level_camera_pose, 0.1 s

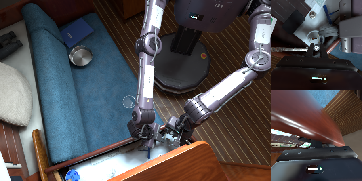R 121 1020 62, 59 79 -18, 32 -3 95, 0. L 166 990 91, -20 97 -15, -83 -9 56, 21. Camera 1760, -1 96 30, 100 1 0
R530755266559579482532497595000 L541748273480597485417491556021

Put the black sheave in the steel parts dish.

L541740276477596485419490559018
